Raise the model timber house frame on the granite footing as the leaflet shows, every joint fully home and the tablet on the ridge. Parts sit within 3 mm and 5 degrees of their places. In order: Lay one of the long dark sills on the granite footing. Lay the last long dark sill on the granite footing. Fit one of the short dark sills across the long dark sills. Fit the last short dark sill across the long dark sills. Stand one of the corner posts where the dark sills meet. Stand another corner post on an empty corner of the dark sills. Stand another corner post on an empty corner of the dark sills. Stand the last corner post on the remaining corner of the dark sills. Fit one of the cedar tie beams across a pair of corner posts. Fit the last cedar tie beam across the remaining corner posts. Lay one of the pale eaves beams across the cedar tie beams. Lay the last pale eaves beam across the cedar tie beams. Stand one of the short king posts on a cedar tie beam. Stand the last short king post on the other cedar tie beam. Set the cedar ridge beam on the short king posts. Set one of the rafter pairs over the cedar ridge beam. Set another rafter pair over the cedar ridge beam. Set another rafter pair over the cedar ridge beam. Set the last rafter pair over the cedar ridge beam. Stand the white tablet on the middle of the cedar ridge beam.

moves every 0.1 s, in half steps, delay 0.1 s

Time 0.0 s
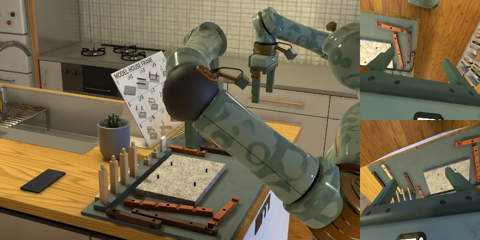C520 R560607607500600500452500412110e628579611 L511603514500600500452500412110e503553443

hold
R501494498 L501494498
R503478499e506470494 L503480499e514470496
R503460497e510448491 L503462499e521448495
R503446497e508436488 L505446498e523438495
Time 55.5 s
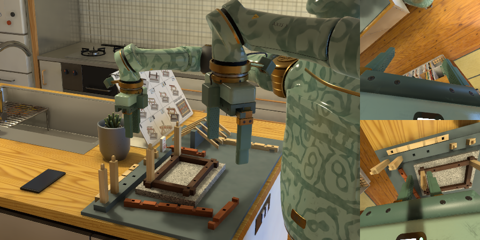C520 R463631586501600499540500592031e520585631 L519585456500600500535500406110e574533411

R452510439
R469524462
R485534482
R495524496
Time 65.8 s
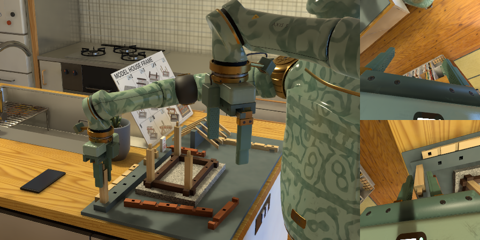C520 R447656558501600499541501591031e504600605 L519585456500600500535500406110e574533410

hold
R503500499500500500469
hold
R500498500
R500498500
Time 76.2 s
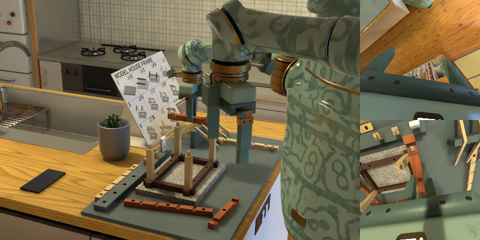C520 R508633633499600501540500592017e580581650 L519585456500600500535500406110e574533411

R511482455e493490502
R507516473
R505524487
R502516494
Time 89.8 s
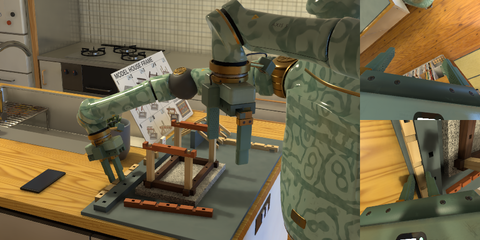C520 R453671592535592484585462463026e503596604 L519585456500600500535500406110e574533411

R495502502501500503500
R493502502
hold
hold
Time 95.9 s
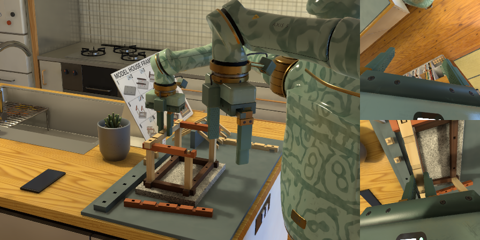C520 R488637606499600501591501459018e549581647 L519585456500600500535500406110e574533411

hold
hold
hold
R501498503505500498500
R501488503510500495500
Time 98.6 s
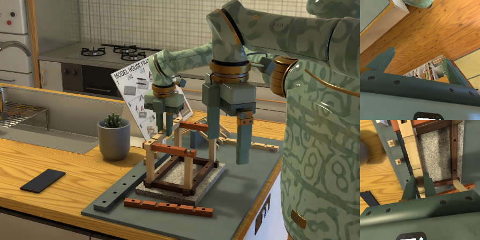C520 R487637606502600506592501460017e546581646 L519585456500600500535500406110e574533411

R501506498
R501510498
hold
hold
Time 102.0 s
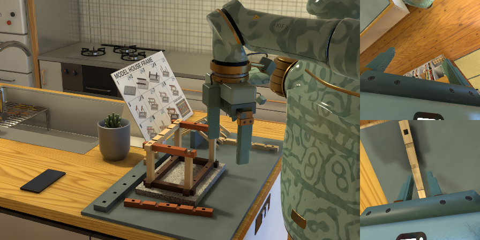C520 R559665669519598491462499408031e610592640 L519585457500600500535500406110e574534410

hold
hold
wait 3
R498500499
hold
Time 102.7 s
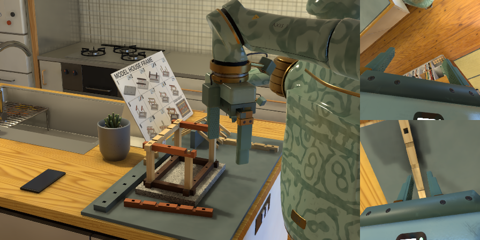C520 R559665669519598491462499407031e610592640 L519585456500600500535500406110e574534410

R500500500
hold
hold
R499502508504500499500
R497506514506500500500e494494504
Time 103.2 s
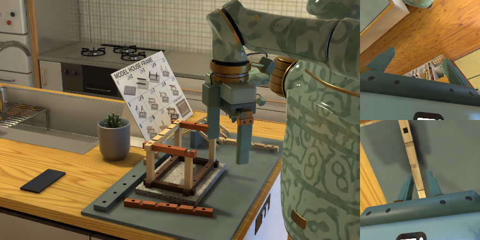C520 R558666669519598492462499407031e610592640 L519585456500600500535500406110e574534410

R499512510504500499500e492494506
R501516504e492494506
R501520503e494498504
R500518500e492498504
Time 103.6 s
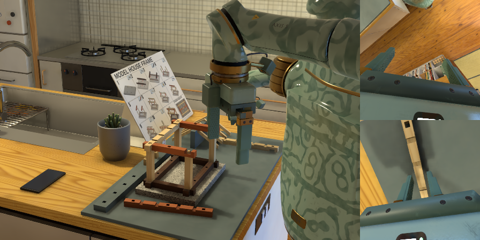C520 R558668671519598494462502408031e609591641 L519585456500600500535500406110e574533410

R500512500e497500503
Re497496501
hold
hold
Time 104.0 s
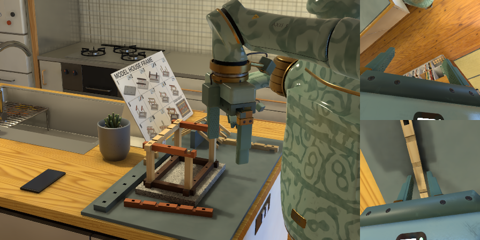C520 R558671671519598494462502408031e608590642 L519585456500600500535500406110e574533410

R500498500500500500468
hold
hold
hold
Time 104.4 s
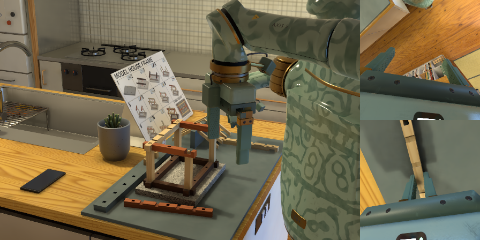C520 R558671671519598494462502408017e607590642 L519585456500600500535500406110e574533410

R500494500
R500472500e501468503
R501444498e498428506
R497420490500498500500e497408503
R491410482500490500500e504418495
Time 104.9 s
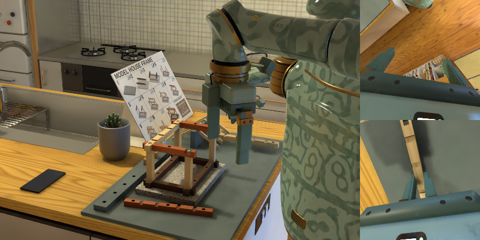C520 R558665671519598495462502407017e607583642 L519585457500600500535500406110e574534410

R480416459500476500500e505442493
R467428436498464499500e502458494
R461436423498456499500e492462497
R456438419498454499500e483466500
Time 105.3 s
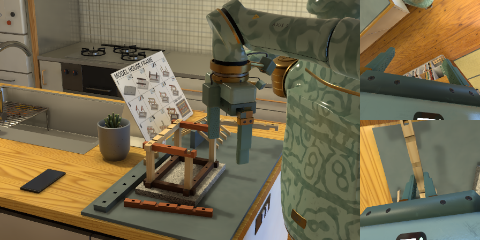C520 R554648662520598498477503403017e608569641 L519585456500600500535500406110e574533410

R454436418498452499500e478466503
R454438418499450497500e470466506
R455444416499450497500e461472510
R452450413498450499500e451478513
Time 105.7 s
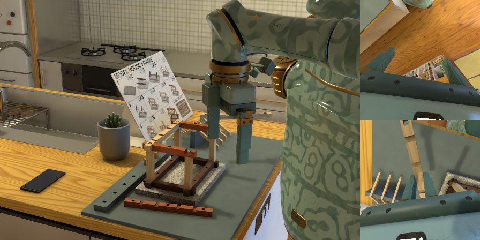C520 R544635645520598505512503401017e604561641 L519585456500600500535500406110e574533410

R447466409498446499500e436492520
R446482407498444499500
R443490404498442499500
R441492403498442499500e388518522
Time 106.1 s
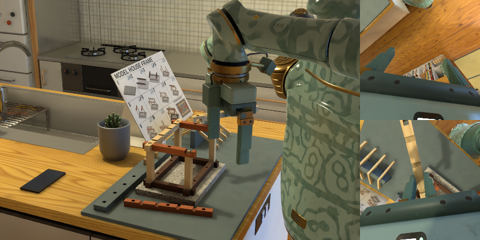C520 R534628626518598512548502412017e591559645 L519585456500600500535500406110e574533410

R441492401497440501500e376530514
R443492404499442502500e371540506
R448496412499448502500e374548496
R454502427500456500500
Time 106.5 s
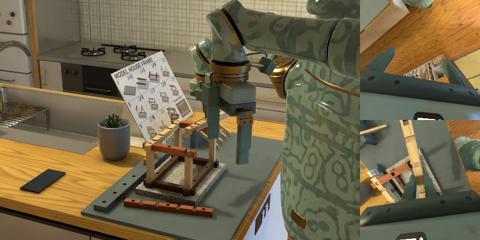C520 R522626606512598517580501440017e565564648 L519585456500600500535500406110e574533410

R470518451498470499500
R486532474497484501500
R497526490
hold
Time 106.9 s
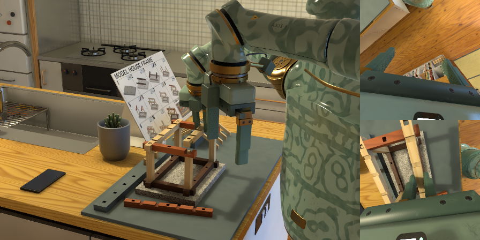C520 R515629595509598519591500459017e549572646 L519585456500600500535500406110e574533410

R500500500
hold
hold
R500502500
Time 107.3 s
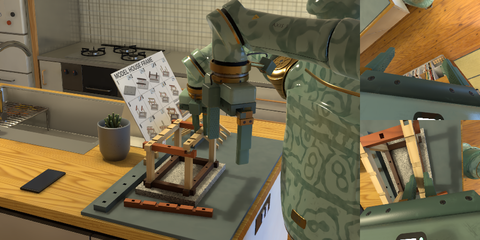C520 R515631594508598519592500460017e548573646 L519585456500600500535500406110e574533410

R500506500501500498500
R500512500
R500516500
R501516498
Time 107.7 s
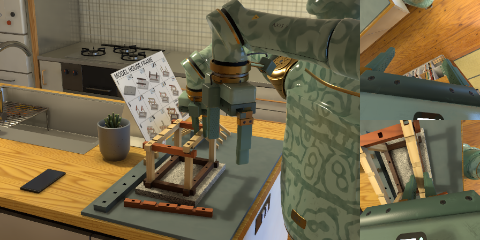C520 R515633594509598519592500460017e547573646 L519585456500600500535500406110e574533410

R503514499
hold
hold
hold
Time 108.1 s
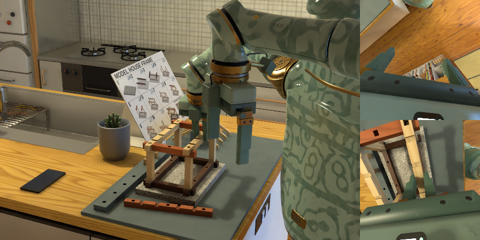C520 R515635594508598518592500460017e547574646 L519585456500600500535500406110e574533410

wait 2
R499506502
R500510500
R502510501
R502510501
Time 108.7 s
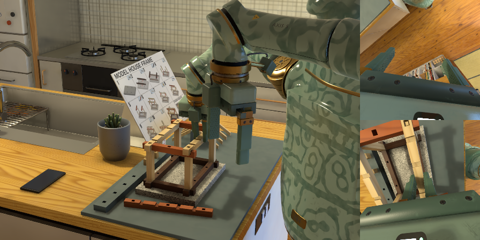C520 R515636594508598518592500460018e547574646 L519585456500600500535500406110e574533410

hold
R500508500
hold
hold
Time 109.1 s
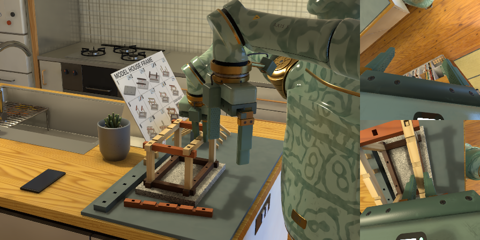C520 R515636594508598519592500460017e547574646 L520585456500600500535500406110e574533410

hold
R500502500
R500498500
R500496500
hold
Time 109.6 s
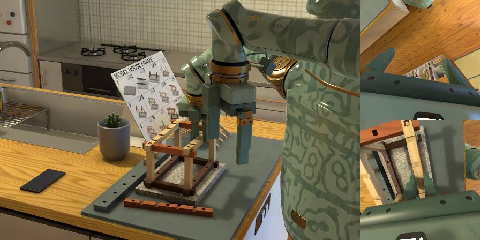C520 R515636594508598519592500460017e547574646 L519585456500600500535500406110e574533410

R503500499
R502502501502500501500
R500502500503500499500
R500502500503500499500
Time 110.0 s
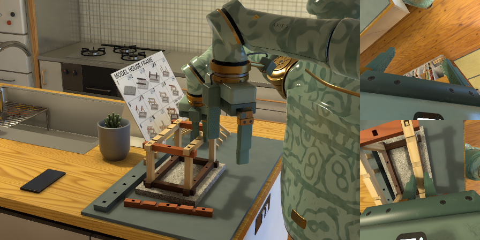C520 R515636594508598519592500460017e547574646 L519585456500600500535500406110e574533410

R500504500504500499500
R500504500504500499500
R500504500
R500504500503500499500
